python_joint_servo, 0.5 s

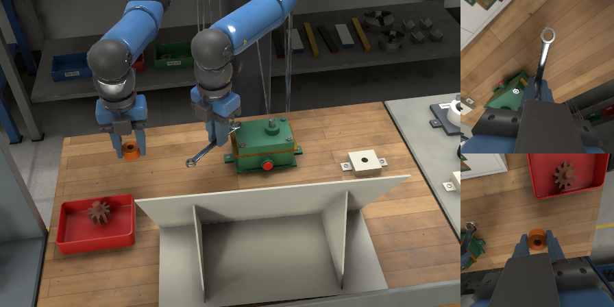R joints 6 24 81 0 -105 -12, 574 -269 107, 0 0 -100, 11 -99 0, 37. L joints -33 33 64 0 -97 -7, 539 -86 97, 0 0 -100, -65 -76 0, 13. Torso joints 818. Base. Camera 1353 -45 839, -72 -1 -70, 2 100 -4
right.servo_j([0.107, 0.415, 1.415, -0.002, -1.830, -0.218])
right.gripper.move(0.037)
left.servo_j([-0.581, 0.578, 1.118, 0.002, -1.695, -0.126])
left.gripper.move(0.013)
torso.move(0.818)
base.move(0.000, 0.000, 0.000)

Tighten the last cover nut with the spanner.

right.servo_j([0.107, 0.415, 1.416, -0.003, -1.831, -0.218])
right.gripper.move(0.027)
left.servo_j([-0.584, 0.573, 1.095, 0.002, -1.668, -0.140])
left.gripper.move(0.000)
